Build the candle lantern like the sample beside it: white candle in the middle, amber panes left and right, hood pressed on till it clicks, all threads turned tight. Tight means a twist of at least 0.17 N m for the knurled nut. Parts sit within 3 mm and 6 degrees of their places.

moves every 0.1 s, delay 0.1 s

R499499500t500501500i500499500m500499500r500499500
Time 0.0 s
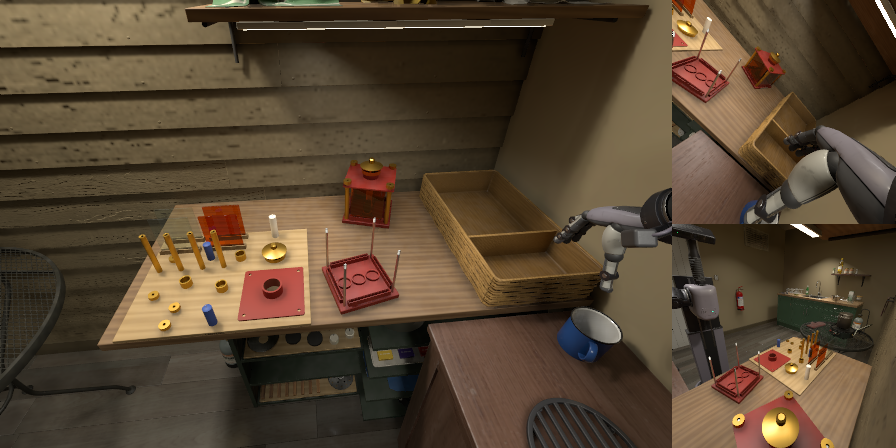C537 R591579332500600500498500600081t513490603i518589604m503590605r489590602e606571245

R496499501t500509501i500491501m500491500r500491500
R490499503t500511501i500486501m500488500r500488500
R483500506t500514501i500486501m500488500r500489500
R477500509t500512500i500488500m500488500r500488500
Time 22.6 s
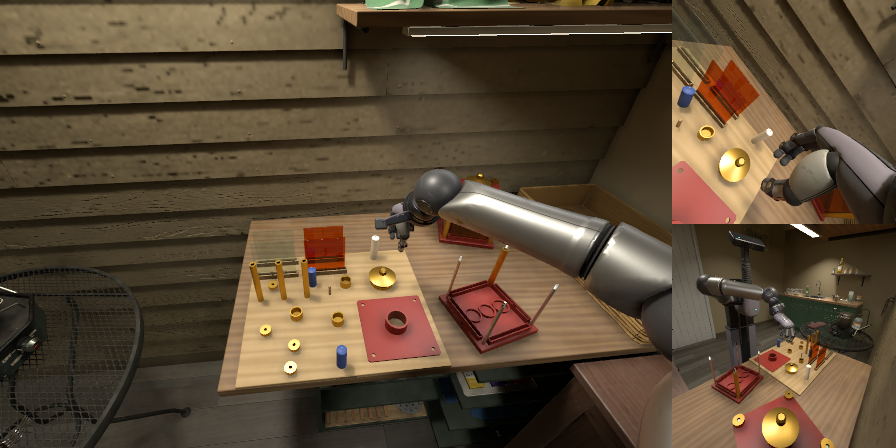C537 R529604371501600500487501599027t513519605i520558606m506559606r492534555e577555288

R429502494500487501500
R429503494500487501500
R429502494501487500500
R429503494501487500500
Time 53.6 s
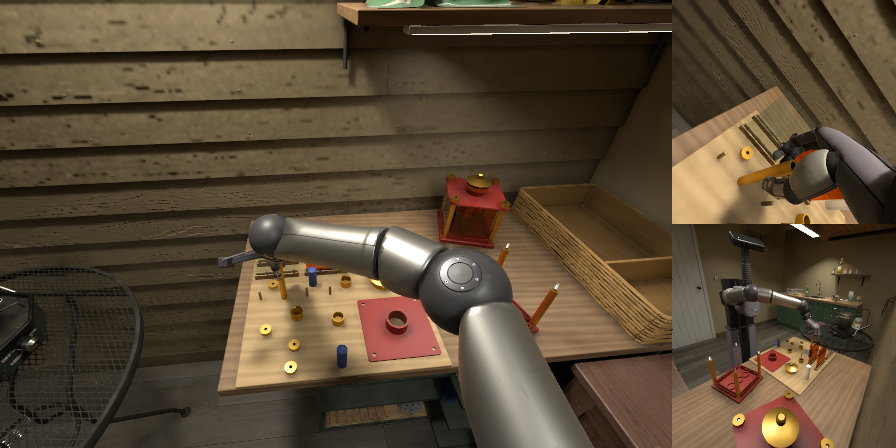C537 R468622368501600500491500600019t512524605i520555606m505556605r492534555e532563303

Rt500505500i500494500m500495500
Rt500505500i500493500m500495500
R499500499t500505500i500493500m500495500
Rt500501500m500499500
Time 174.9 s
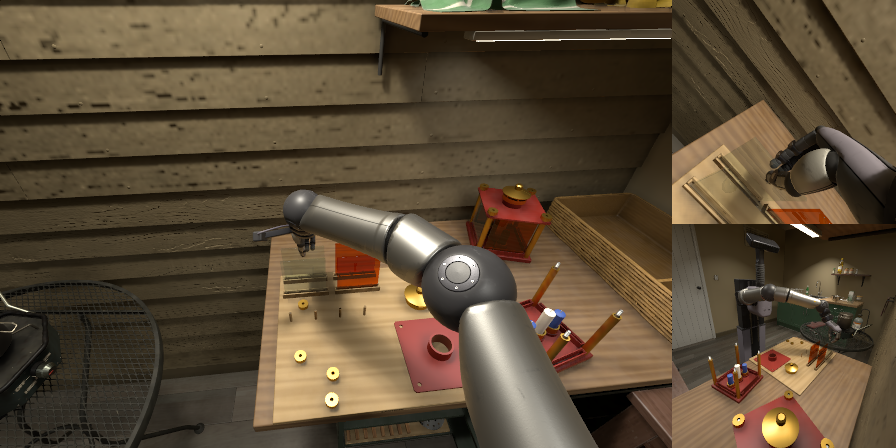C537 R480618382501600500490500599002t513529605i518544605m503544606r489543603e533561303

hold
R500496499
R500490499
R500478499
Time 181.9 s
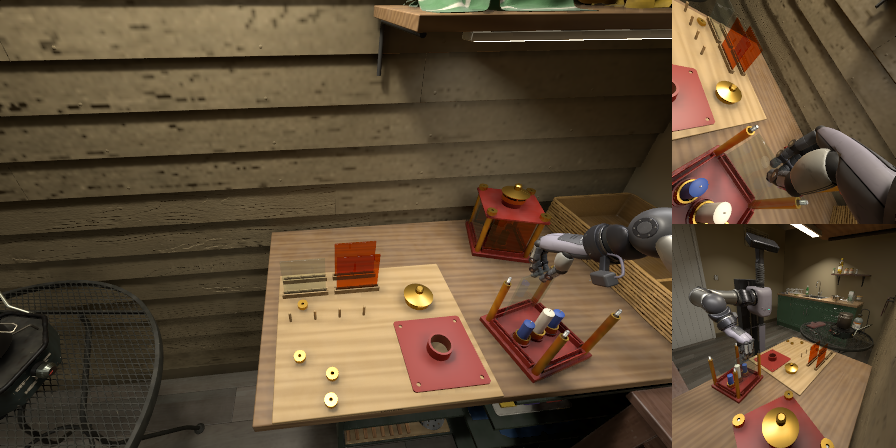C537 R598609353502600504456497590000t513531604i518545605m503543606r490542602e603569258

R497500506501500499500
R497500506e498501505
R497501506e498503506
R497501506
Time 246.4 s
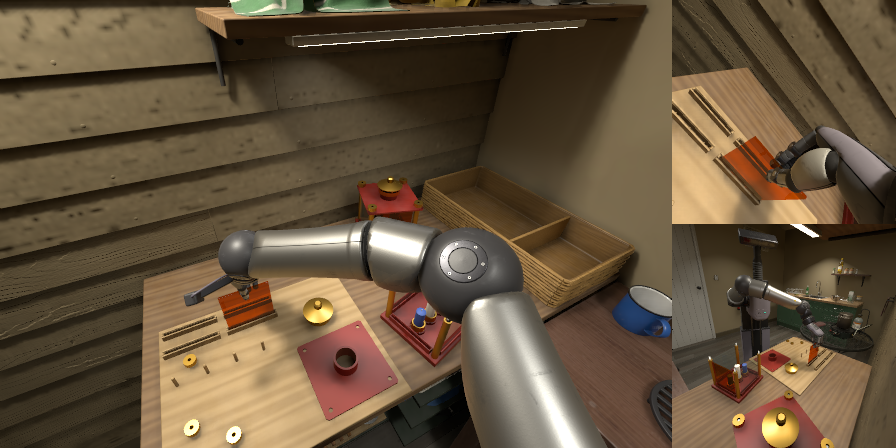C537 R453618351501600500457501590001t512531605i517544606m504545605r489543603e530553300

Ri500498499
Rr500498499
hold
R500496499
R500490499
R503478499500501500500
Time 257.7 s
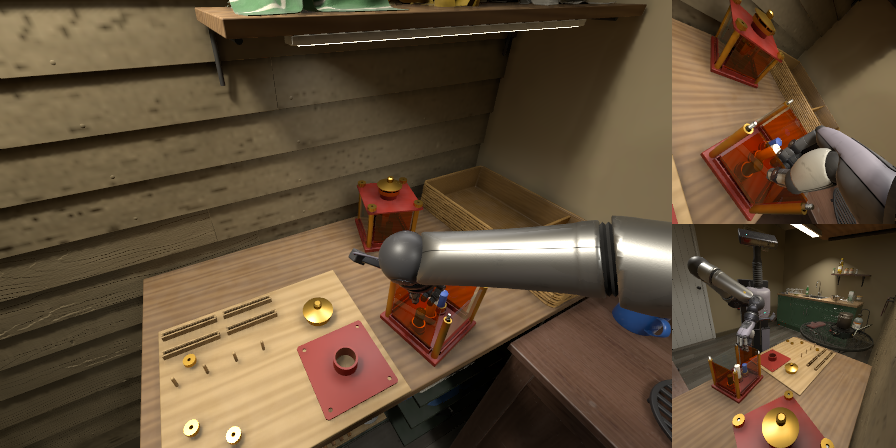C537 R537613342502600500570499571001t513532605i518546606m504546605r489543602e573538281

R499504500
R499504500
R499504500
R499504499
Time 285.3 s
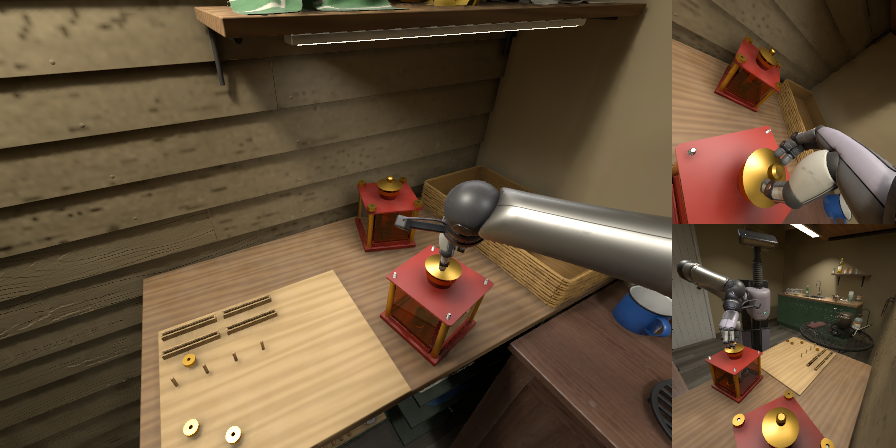C537 R550598353499600500544500590029t513518604i520560605m506560605r492534554e585542272

R495482499500498500500t500497500i500504500m500504500r500500501
R487475497500494500500
R476477495500489499500e497495499
R465487492500483499500
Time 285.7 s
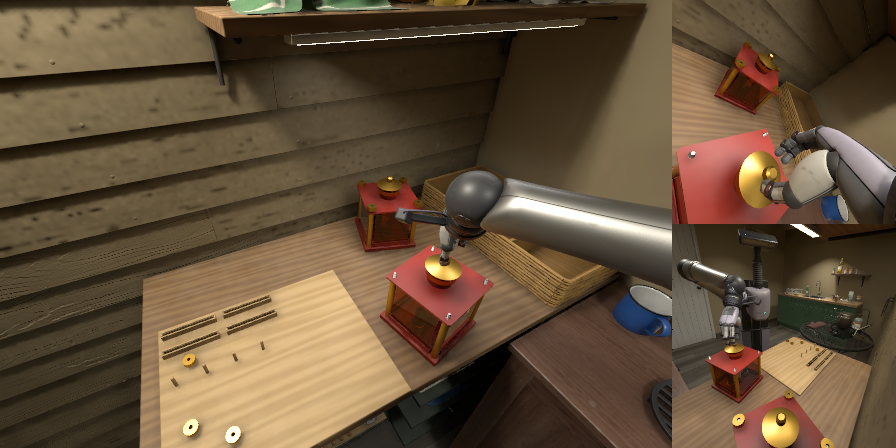C537 R549594353499600500542500591033t513517604i520562605m506563605r492534555e584540271

R457499490500479500500
R453508490500477500500
R451513489500476500500
R451516489500476500500
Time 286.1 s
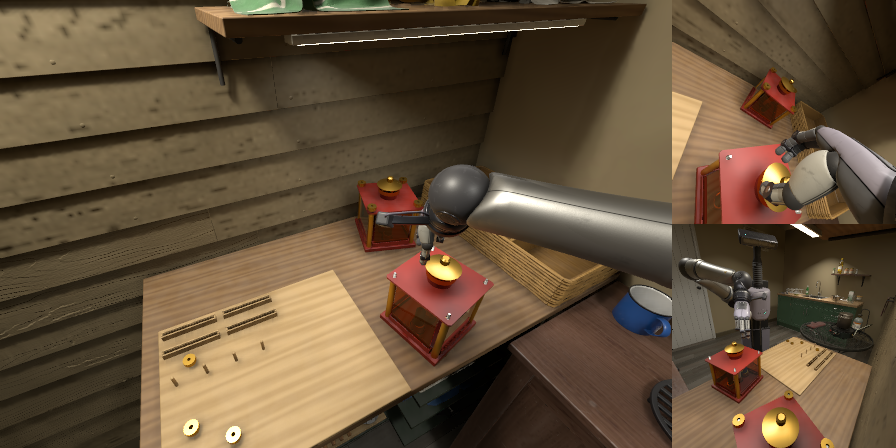C537 R536592350500600500522500598036t512515604i520564605m506564605r492534555e583539272

R451517489500476500500e491503513
R451517489500476501500e490505515
R451516489500476501500e488505516
R451516489500476501500e485504517
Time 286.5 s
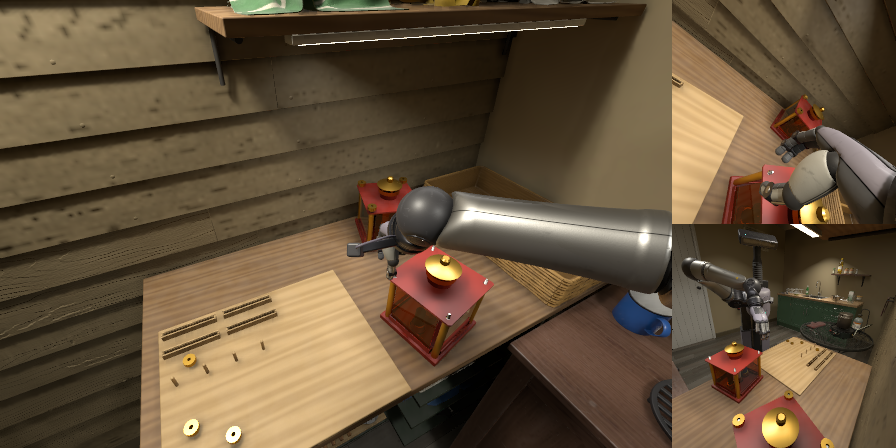C537 R520597347500600500494500600036t512515604i520564605m506564605r492534555e579540276

R450517489500476500500e483504518
R450517489500476500500e481505519
R450517489500476500500e479507520
R451516489500476500500
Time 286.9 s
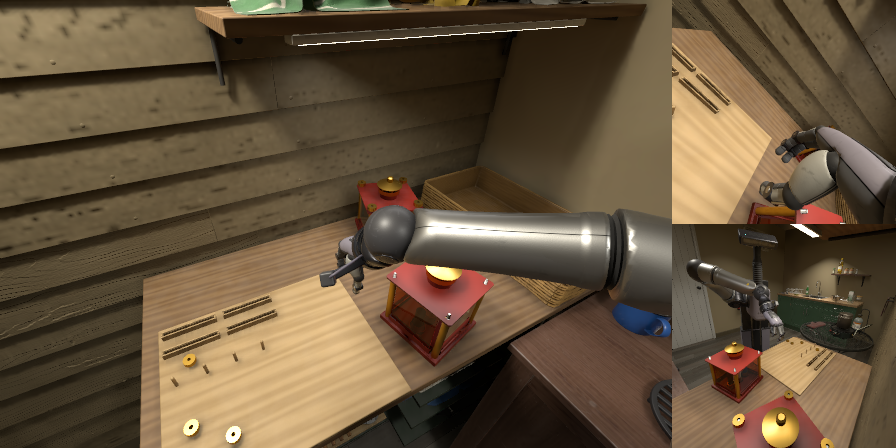C537 R504603344500600500466500594036t512515604i520564605m506564605r492534555e574541283

R451516489500476500500
R451516489500476501500
R451517489500476501500
R451517489500476501500e474517521
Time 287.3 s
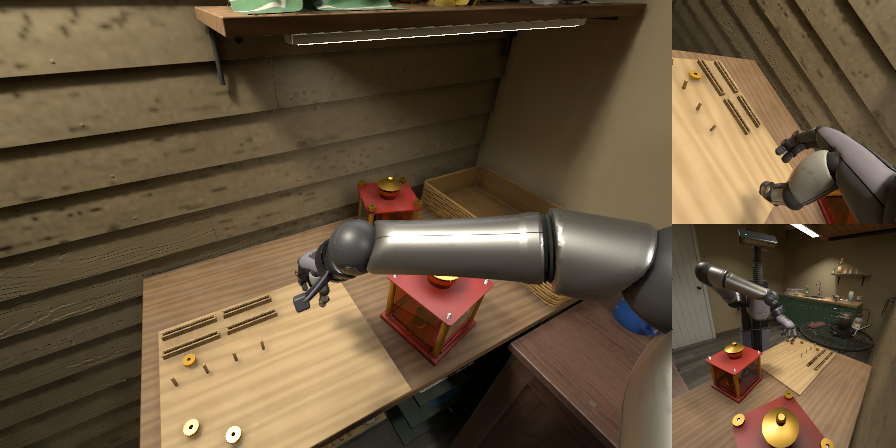C537 R485609340500600500439500579036t512515604i520564605m506564605r492534555e563544291

R451517489500476500500e472520521
R451516489500476500500
R451516489500476501500
R451516489500476501500
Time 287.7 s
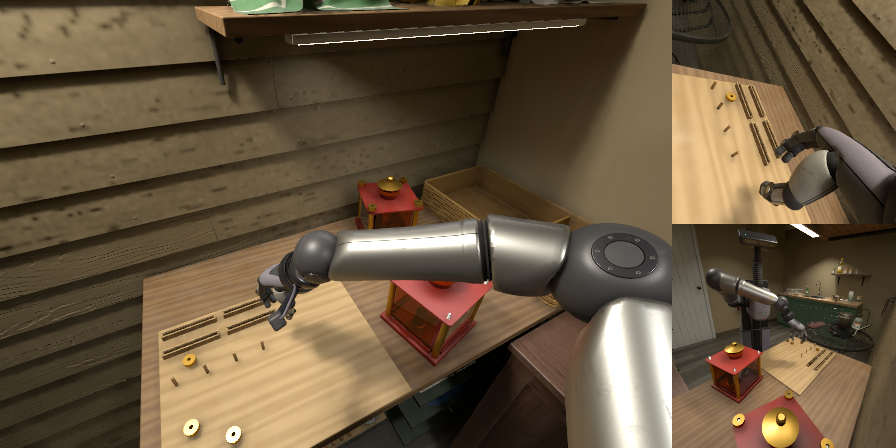C537 R471614337501600500421501561036t512515604i520564605m506564605r492534555e556549296

R452517489500476501500
R451517489501476500500e464533515
R451517489501476500500
R451517489500476500500
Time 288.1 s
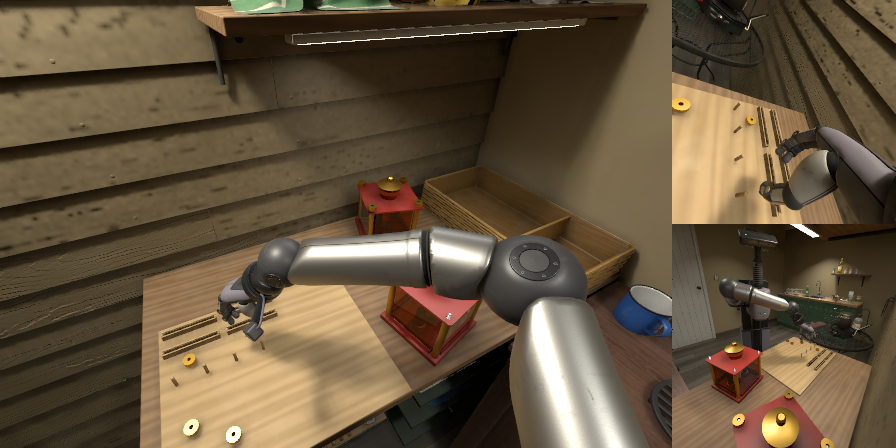C537 R455620334500600500407500537036t512515604i520564605m506564605r492534555e544558302

R452517489500476501500
R452516489500476501500
R455520489500478501500
R461526490501481500500
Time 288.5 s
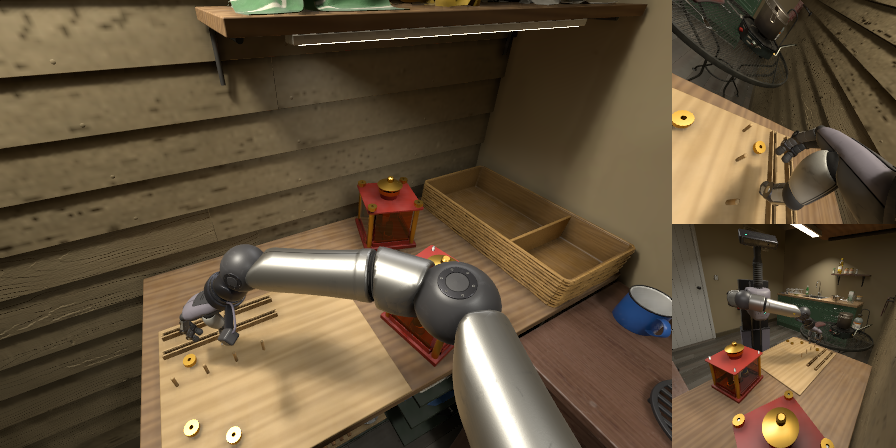C537 R438626331500600500401500510036t512515604i520564605m506564605r492534555e530570304

R472528492501486500500
R484525495501491500500
R493517498
R498511499
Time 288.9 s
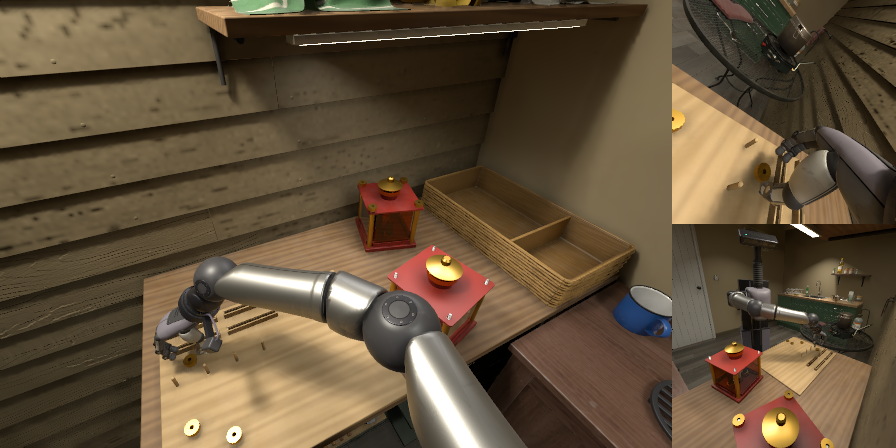C537 R427636328500600500400500491036t512515604i520564605m506564605r492534555e516581302

hold
hold
hold
hold
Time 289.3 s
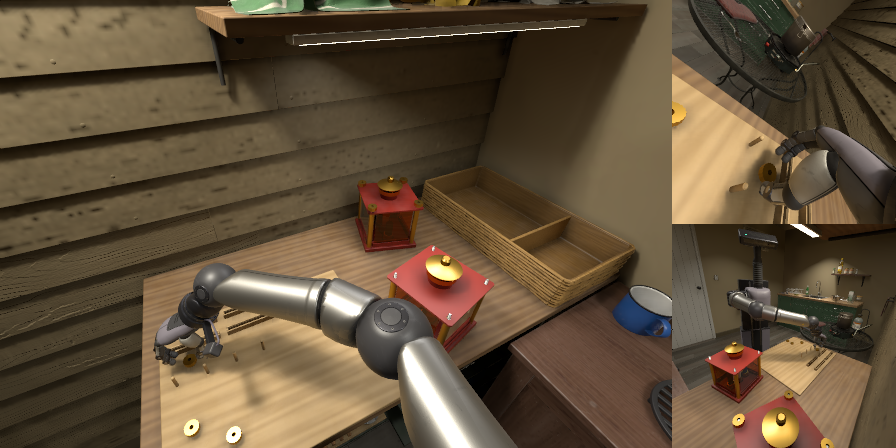C537 R427638328500600500400500490036t512515604i520564605m506564605r492534555e516582302

hold
hold
R501499500
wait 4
R500503499
R500507500
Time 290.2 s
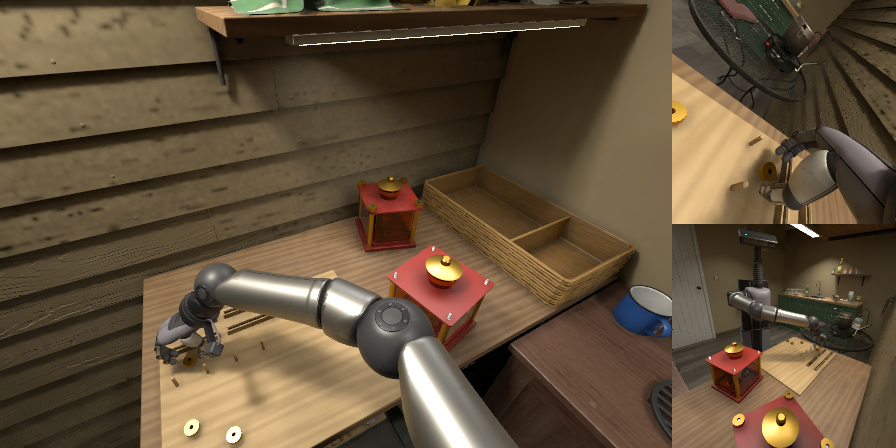C537 R427638328500600501400500490036t512515604i520564605m506564605r492534555e516582302

R500510500499500500500e500511498
R500510501t500504500i499496500m500496500
R500507500t500505500
R500505500i500496500m500496500
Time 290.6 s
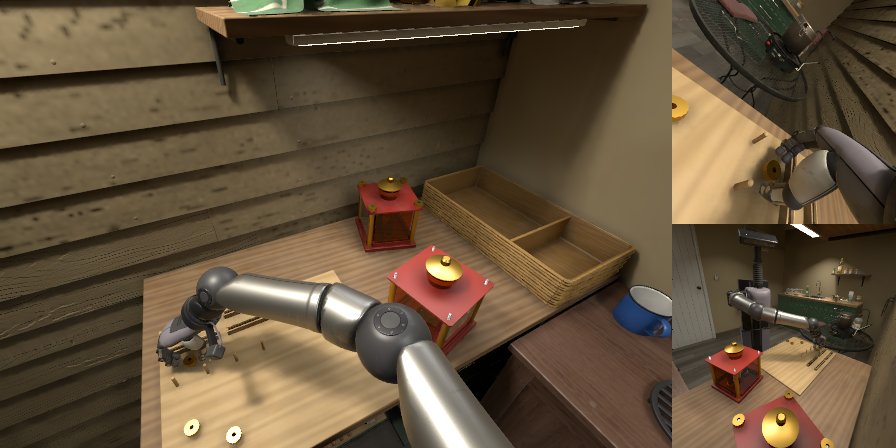C537 R427641329500600500400500490034t513516604i520563605m506563605r492534555e516584301

Rt500504500i500496500m500496500
Rt500503500i500496500m500496500
R500500499t500503500i500496500m500496500
R500500499t500503500i500496500m500496500
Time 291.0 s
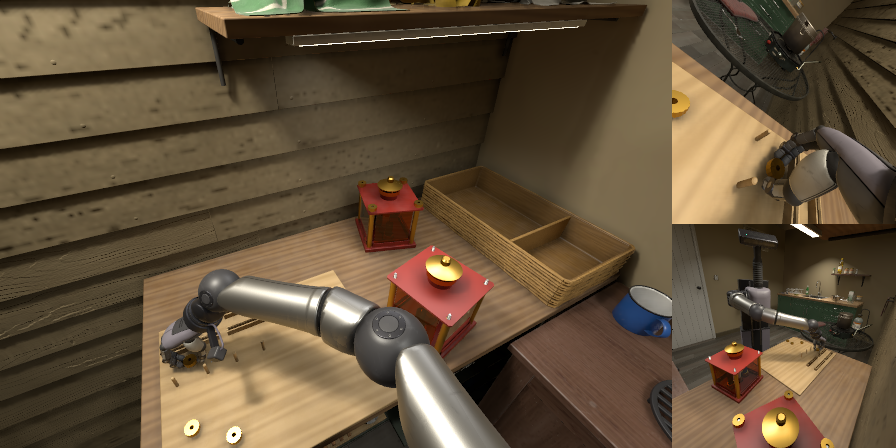C537 R427642329500600500400500490023t513522604i520557605m506557605r492534555e515585301

Rt500503500i500496500m500496500
Rt500499500i500496500m500495500
Rt500502500i500499500m500499500
Rt501509498i499497499m500498499r500500499
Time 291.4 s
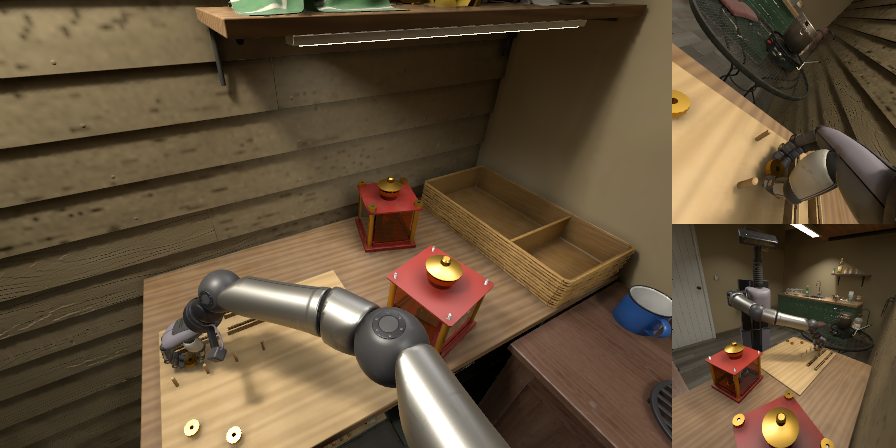C537 R427642329500600500400500490019t512521605i520553605m506553605r492534555e515585301

R500496500t502517495i499495498m499496497r500500497
R500490500t502518495i499493498m499494497
R505478502500501500500i499491497m500492497
R514464504500502500500t501515495r500500498
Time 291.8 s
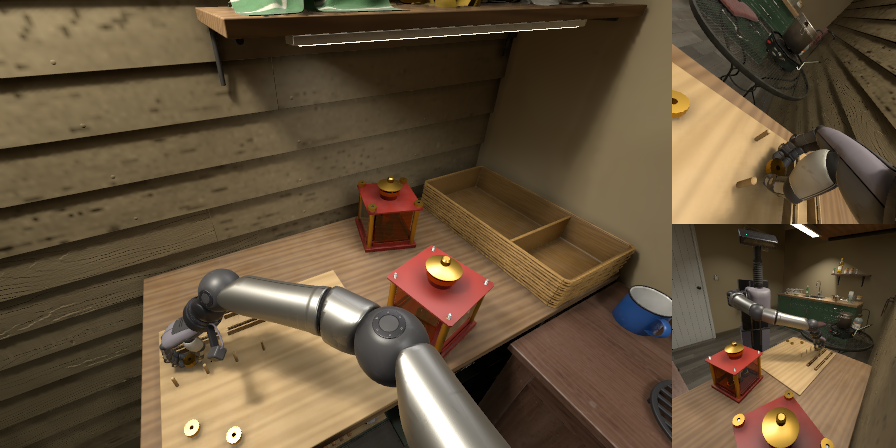C537 R427641329500600500400500490016t513525604i520554605m505553605r492534553e516585301

R528458510500504500500r500500498
R544462515500506500500r500500498
R556470520500508500500e555479508
R562476522500509500500r500500498e560485504
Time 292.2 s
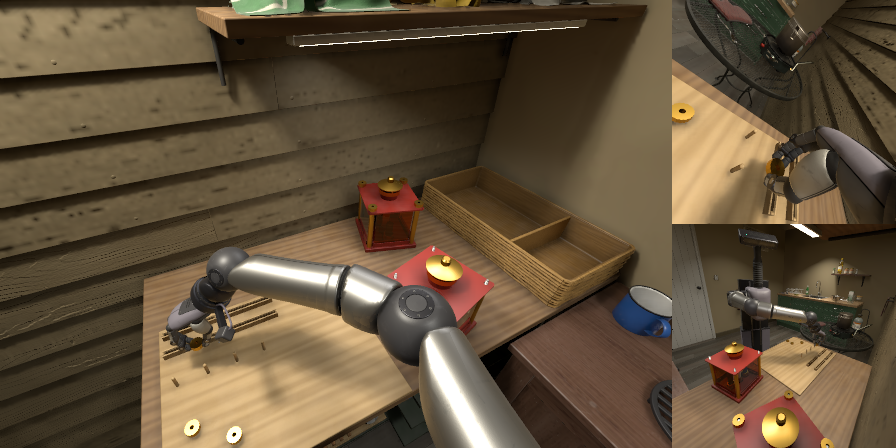C537 R437628333500600500400500495016t513525604i520554605m506553605r492534551e529575305

R564478523500510500500e559488500
R565479523500510500500e557488496
R565480523500510500500r500501498e553489493
R565480523500510500500e550490490
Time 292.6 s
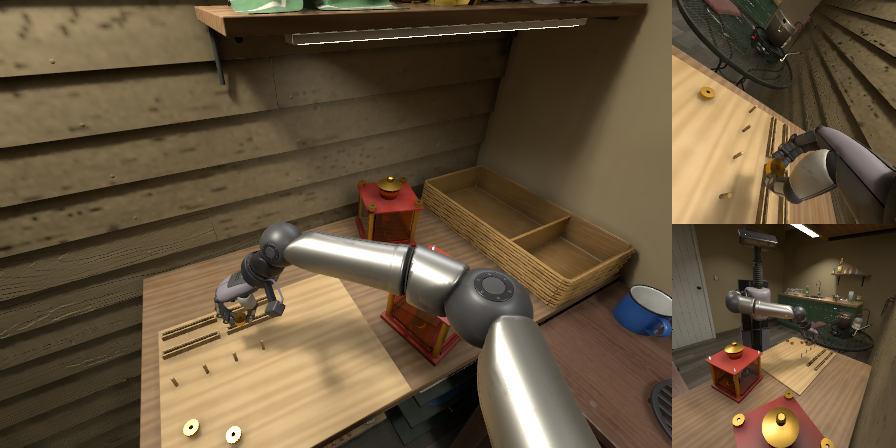C537 R459621340499600500400499507016t513525604i520554605m506553605r492534549e549570304

R564481523500509499500e545492488
R564480523500509499500e543496486
R564480523500509499500r500501499e539496485
R564480523500510500500
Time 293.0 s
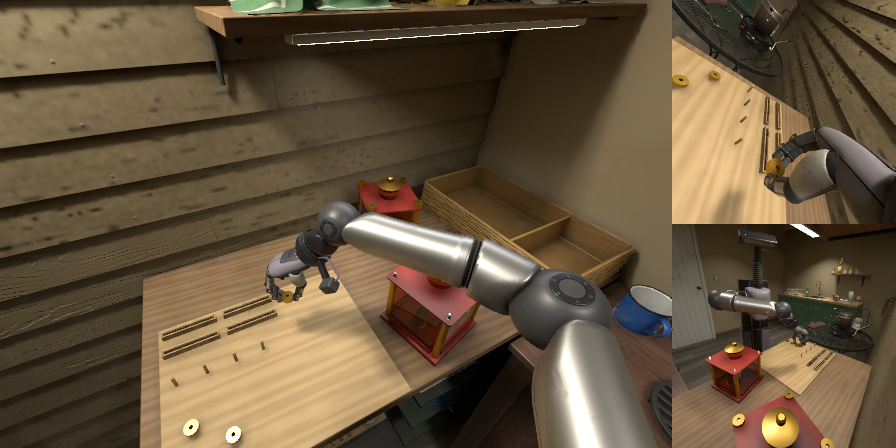C537 R478615347500600500401500516016t513525604i520554605m506553605r492535547e560569301

R565481523500510500500
R564480523500510500500
R564481524500509499500
R564481524500509499500e520499487
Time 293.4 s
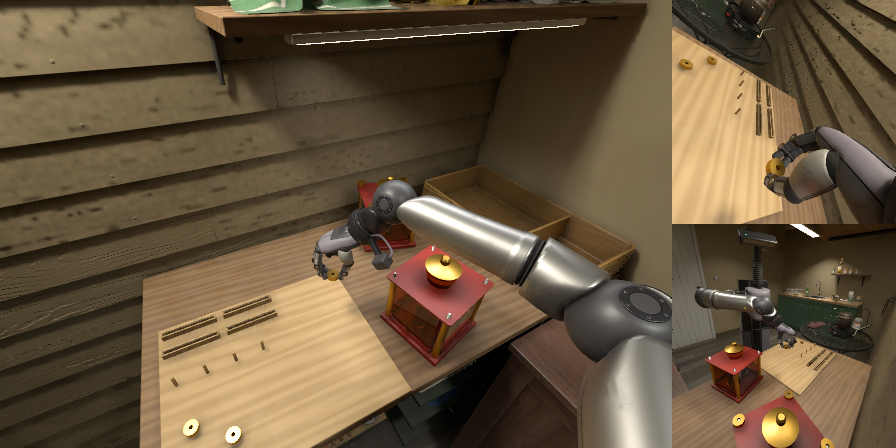C537 R500609355499600500404499528016t513525604i520554605m506553605r492536547e572567295

R564482524500510499500
R565483523500510500500
R565484523500510500500
R565486523500510500500
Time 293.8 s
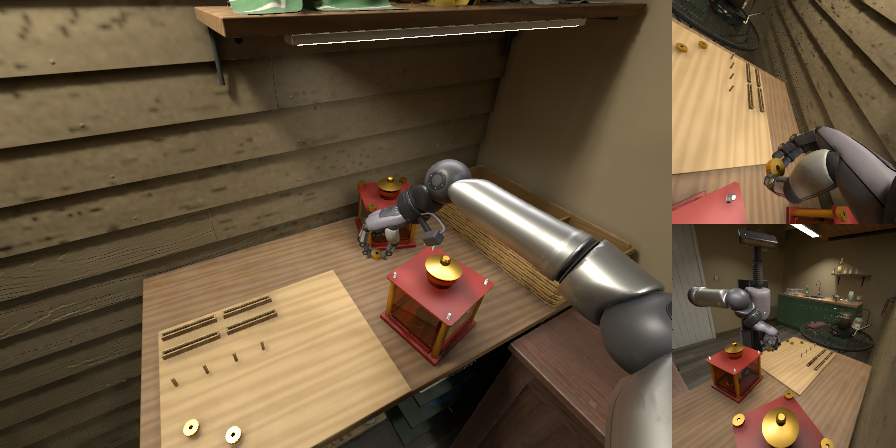C537 R525602364499600500408499540016t513525604i520554605m506553605r492536547e579566290

R563493523500510500500
R559502522500509499500
R547509517500507499500
R529512510e497509504
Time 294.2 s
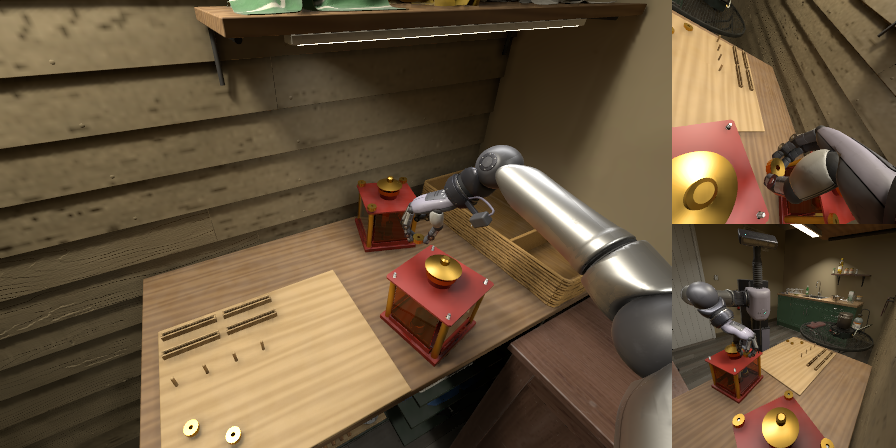C537 R544600371499600500413499549016t513525604i520554605m506553605r492536547e579566290

R514511504e500510501
R504508501500501500500
R501505500500501500500
R499502499
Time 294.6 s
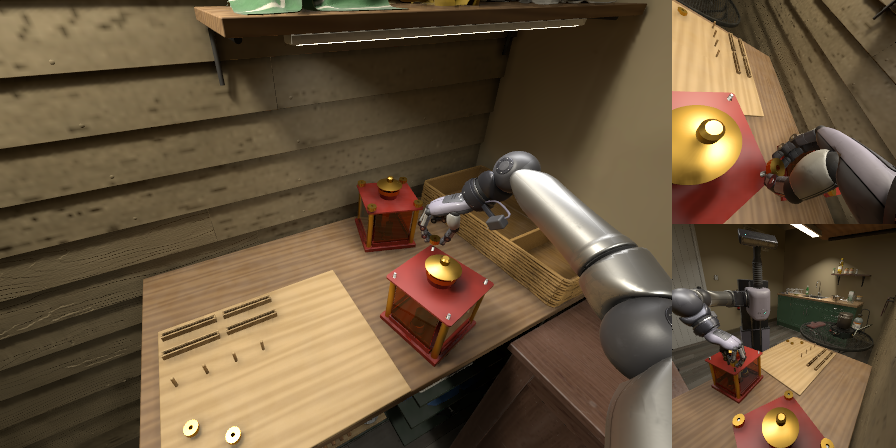C537 R552604374499600500414500552016t513525604i520554605m506553605r492536547e578569291

R499501499
hold
hold
hold
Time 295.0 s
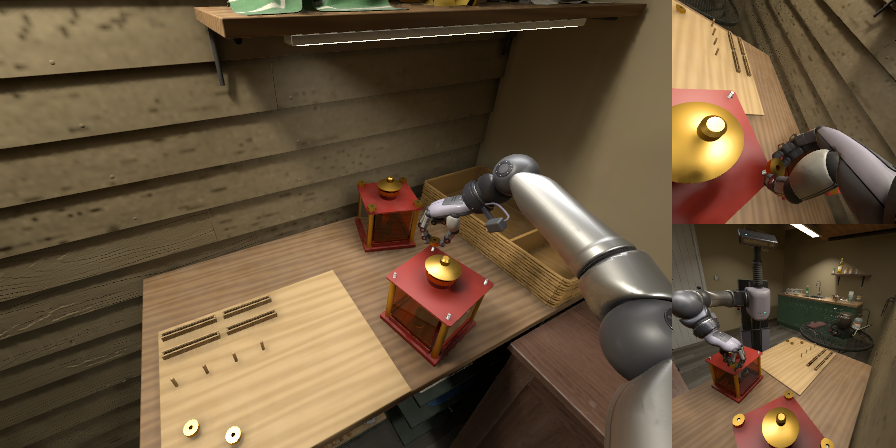C537 R552605374499600500415500552016t513525604i520554605m506553605r492536547e578570291

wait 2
R498498499
R497498498
hold
Rt503515495
R499499499
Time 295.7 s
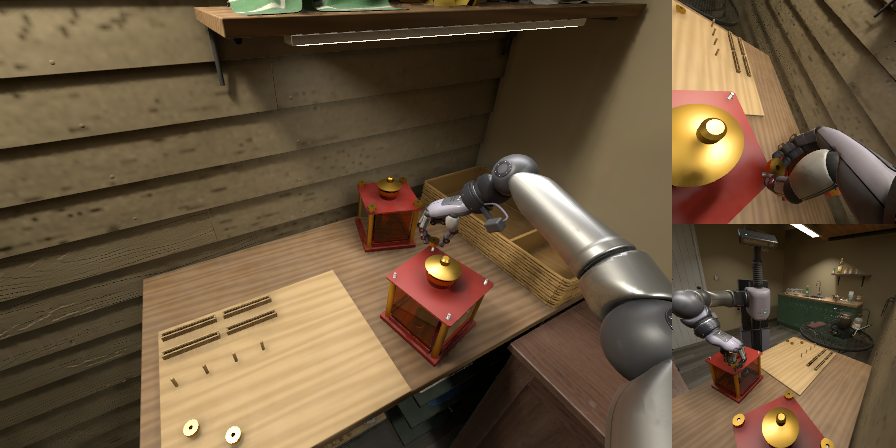C537 R552605374499600500415500552016t513525604i520554605m506553605r492536547e578570291

hold
hold
R500500499
R501500500
